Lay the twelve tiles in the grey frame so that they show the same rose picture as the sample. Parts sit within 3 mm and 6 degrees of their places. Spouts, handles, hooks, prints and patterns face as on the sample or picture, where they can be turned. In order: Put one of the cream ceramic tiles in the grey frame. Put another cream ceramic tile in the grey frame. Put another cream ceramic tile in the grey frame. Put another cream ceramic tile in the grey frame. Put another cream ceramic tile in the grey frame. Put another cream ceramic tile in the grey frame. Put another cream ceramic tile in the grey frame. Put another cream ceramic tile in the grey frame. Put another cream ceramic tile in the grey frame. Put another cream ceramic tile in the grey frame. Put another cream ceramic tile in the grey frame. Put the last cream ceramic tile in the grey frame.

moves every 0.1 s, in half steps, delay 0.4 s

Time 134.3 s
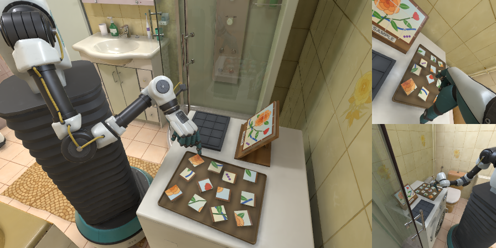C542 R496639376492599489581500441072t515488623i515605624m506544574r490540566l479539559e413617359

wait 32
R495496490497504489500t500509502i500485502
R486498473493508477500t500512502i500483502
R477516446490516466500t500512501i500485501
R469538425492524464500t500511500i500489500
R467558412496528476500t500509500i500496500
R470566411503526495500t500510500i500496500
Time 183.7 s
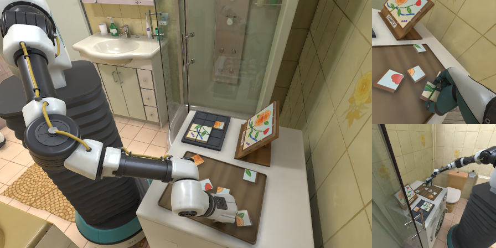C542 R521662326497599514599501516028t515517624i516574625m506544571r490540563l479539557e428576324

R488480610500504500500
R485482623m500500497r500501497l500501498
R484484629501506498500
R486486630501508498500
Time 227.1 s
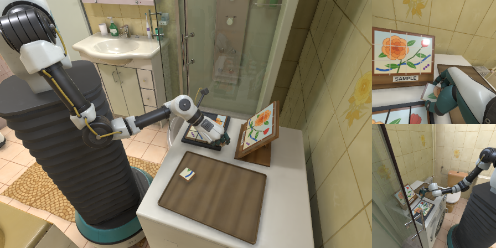C542 R530653402537590525571490431028t515516624i515574625m506545563r490542556l478542551e418622384

R487512624498466496500
R488516619499468497500
R490520588499476497500
R494520552501484498500
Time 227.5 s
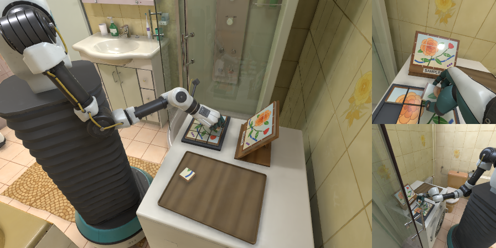C542 R528654425532589531585487449028t515516624i515574625m506545563r490542556l478542551e415623399

R495514523
hold
R497498501501500498500
hold
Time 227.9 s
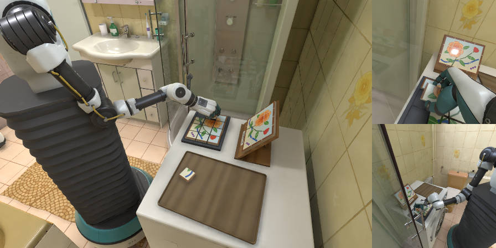C542 R526657446528589535593485466028t515516624i515574625m506545563r490542556l478542551e414622409

R497496501
hold
hold
R499504502
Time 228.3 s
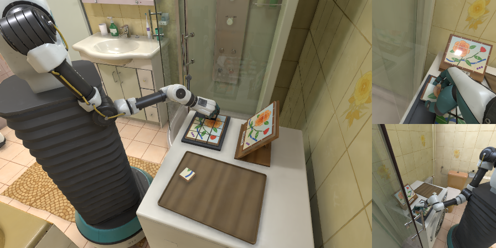C542 R526659447528589537593484468028t515516624i515574625m506545563r490542556l478542551e414622409

R500510500
R500514500
R500512500
hold
hold
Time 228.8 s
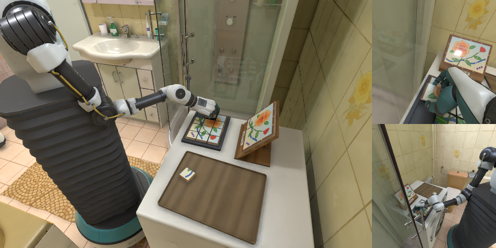C542 R525660447528589537593484468028t515516624i515574625m506545563r490542556l478542551e414622409

hold
hold
R497500501t501508499i501492499r500501500
Rt500499500i500499500r500500499
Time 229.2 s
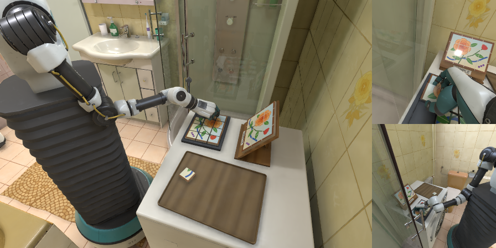C542 R526662447528589537593484468028t515516624i515574625m506545563r490542556l478542551e414622409

Rt500498500i500502500r500499500
R497496501t500496500i500504500r500499500
R499480502t499493500i500508500m500499503r500499502l500499501
R498462499t499492500i500508500m500499506r500499503l500499503
R492454486494504499500t499497500i500505500r500499507l501498506
R483464463488508500500m500500506l500500504
R470476434481512500500t500502500m500500506l500499502
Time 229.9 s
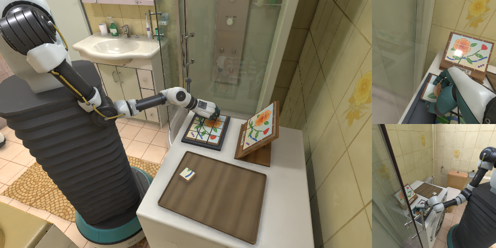C542 R526662447528589537593484468034t516513624i515579625m506544563r490541556l478541551e414622409

R462482409476516501500r500500502l500500502
R457490394469518504500r500500502
R457494391469520509500m500500501r500500502
R458496392468520513500r500500502l500500502
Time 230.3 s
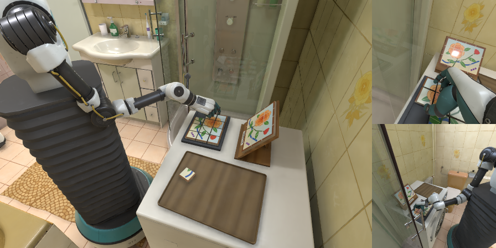C542 R523655441529591530592482465039t515510624i515584625m506544571r490540563l478540556e412623407

R458498392471522517500
R460500393471522520500
R461504391471522524500
R463504393470520529500
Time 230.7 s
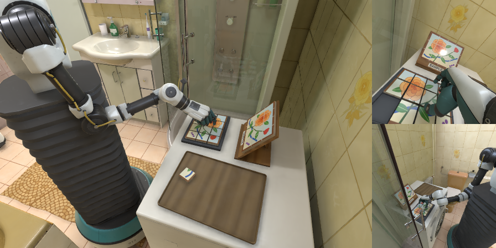C542 R516654419527596508588479457039t515510624i515584625m506543574r490540565l478540558e406625398

R463506393471520532500
R464510391472520537500
R466512392471520539500
R466516392471520543500
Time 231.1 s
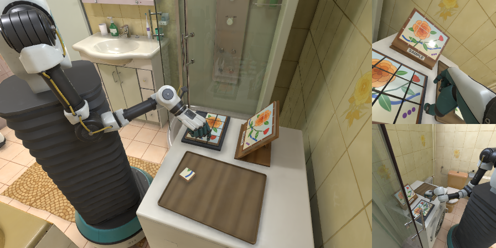C542 R508655398513598487584483449039t515510624i515584625m506543574r490540566l478540559e407625388

R466520399474518543500
R475522423481514535500
R483518452486508522500
R491510480494504510500
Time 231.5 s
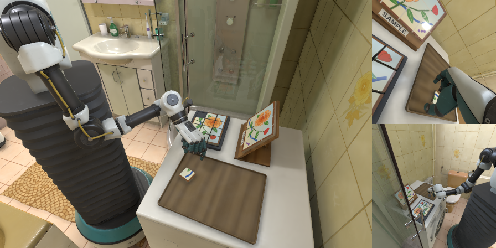C542 R501658376486594469580493441039t515510624i515584625m506543574r490540566l478540559e412623378

hold
hold
hold
hold
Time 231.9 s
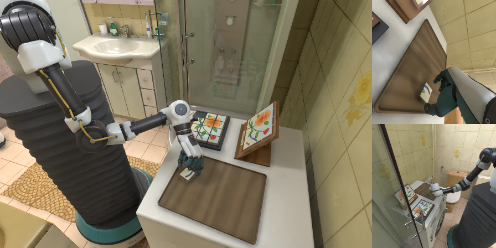C542 R497662364468587462577500436039t515510624i515584625m506543574r490540566l478540559e416621374

hold
R501498503
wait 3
R501508503
R502518501
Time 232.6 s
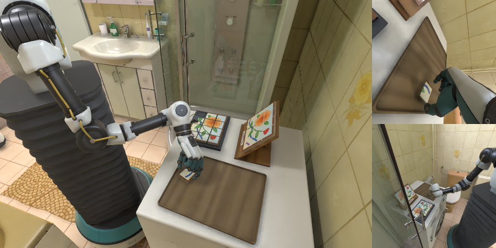C542 R497662364468587462577500436039t515510624i515584625m506543574r490540566l478540559e417621374

R501520503
R499514502
R499508502
hold
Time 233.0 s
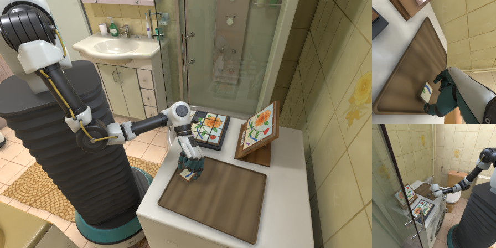C542 R497664364468587462577500436039t515510624i515584625m506543574r490540566l478540559e417621374

hold
R497498501t501506500i501494500
Rt501512500i501488500
hold
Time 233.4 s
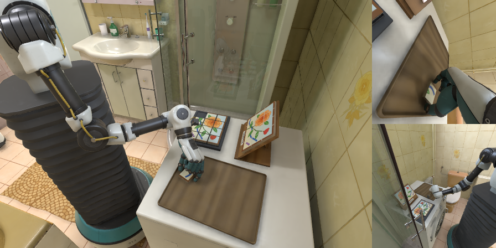C542 R497666364468587462577500436039t514510624i514584625m506543574r490540566l478540559e417621375

R499496502t500511500i500488500
R499492502t501500500i500497500
R499486502t501505499i501492498m500500498r500500498l501500499
R499474502t501512498i502487497m500500497r500500497l501500497
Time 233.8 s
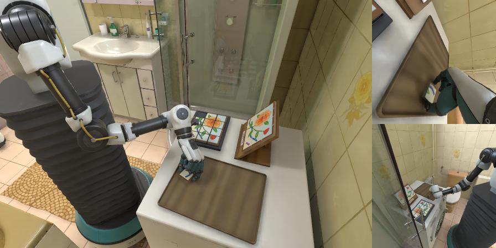C542 R497666364468587462577500436028t515517624i515577626m506543574r490540566l478540559e416621375

R498464503500498500500t501514497i502487497m500500497
R500462512500488500500t500516498i501486498m500500497r500500497
R503468525499472502500i501486498m500500497r500500497l500500498
R505474545501452503500t500515498m500500497l500500498
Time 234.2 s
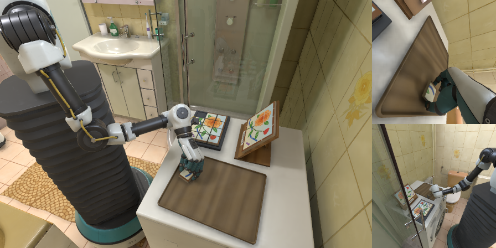C542 R497664364468587462577500436028t515516624i515575625m506544572r490540564l479540558e417621374

R505478560501438503500m500500497r500500497l500501498
R506482567501428503500
R506484567501426503500i502485497m500500497r500501497l500501498
R507486565501426503500
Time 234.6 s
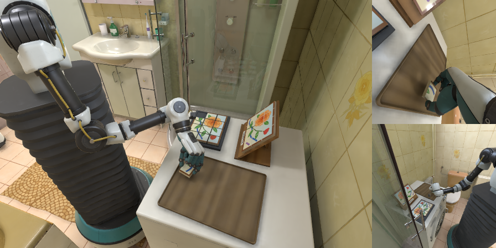C542 R498658368474586457586501449027t515517624i515575625m506544569r491540561l479540555e414621374

R507488565501426503500m500500497l500501498
R505492564501428503500m500501498r499501499l500501498
R505492564501426503500
R505492564500426504500
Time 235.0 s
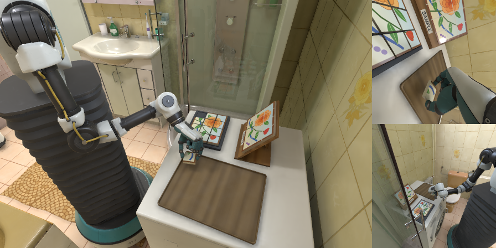C542 R500655380494586450600503494027t515517624i515575625m506544565r491541558l479541553e406623375

R508492564498426503500m500501499r500501499
R508494564498426503500
R509494562499426502500
R509494562499426502500
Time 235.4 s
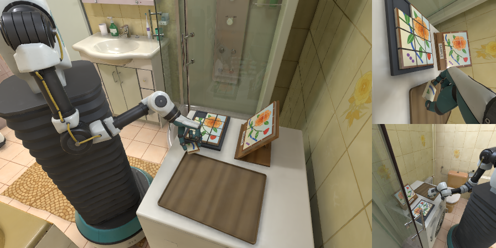C542 R502654392516586452591505541028t515517624i515575625m506545563r490541557l478542551e401624374

R509494562498426503500
R509496562498426503500
R510496560498426503500
R511498558498426503500
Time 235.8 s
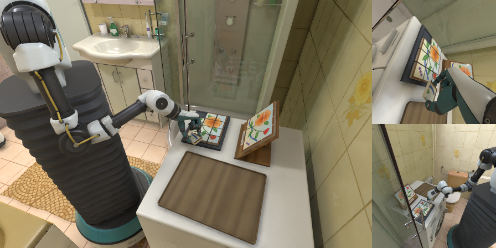C542 R504653404536586463562507578028t515517624i515575625m506545562r490542556l478542551e402623372

R511498558496424502500
R513500559497424501500
R512500561497426501500
R513500559497426501500
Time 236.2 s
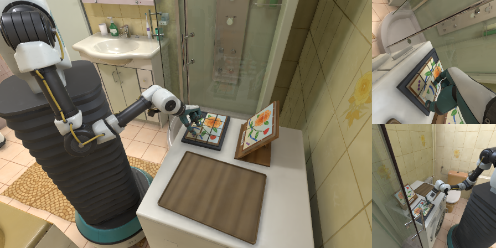C542 R506653416548586482518510598028t515517624i515575625m506545562r490542556l478542551e410621370

R513500559497426501500
R513502559497426501500
R514502561498426499500
R514504561497426498500
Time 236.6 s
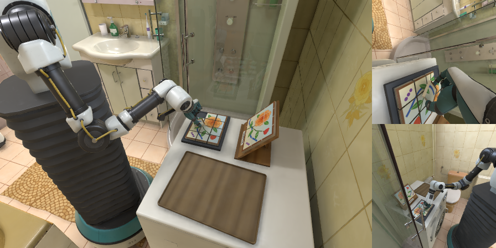C542 R509653428551586505470512595028t515517624i515575625m506545562r490542556l478542551e422619375

R515508559497426498500
R513512555498432499500
R510514548499440497500
R505514534499458497500
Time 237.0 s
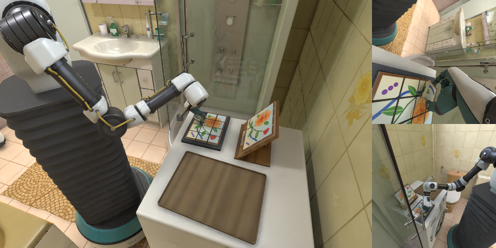C542 R511655440544586527430514570028t515517624i515575625m506545562r490542556l478542551e435615388

R502512520499476497500
R499508506498490499500
hold
hold
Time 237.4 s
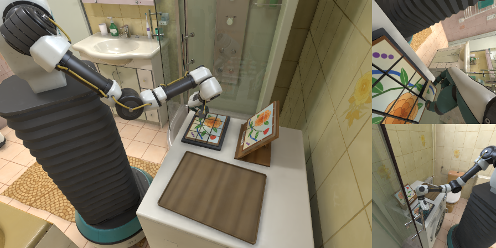C542 R513658451531585542408515537028t515517624i515575625m506545562r490542556l478542551e446607403

hold
hold
hold
hold
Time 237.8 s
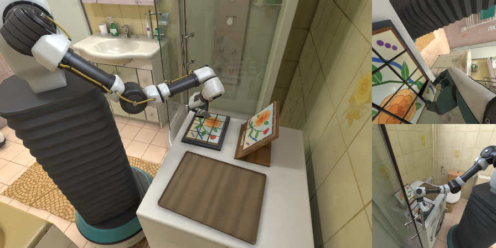C542 R513659451530585543407516533028t515517624i515575625m506545562r490542556l478542551e447605405

R496494500
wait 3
R498504499
R497510498500502500500
R496514500
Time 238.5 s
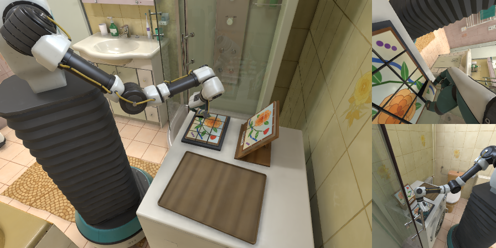C542 R513659451530585543407516533028t515517624i515575625m506545562r490542556l478542551e447606405

R496512500
R497506501
hold
R497498501
hold
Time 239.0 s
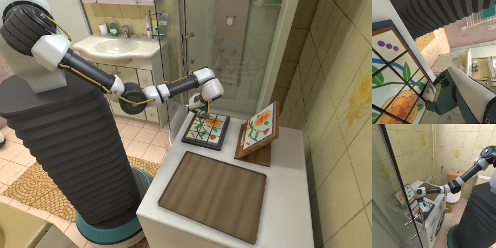C542 R513661451530585542407516534028t515517624i515575625m506545562r490542556l478542551e447606405

hold
R497498501t501508499i501493499
Rt500501500i500500501
Rt500498500i500502500
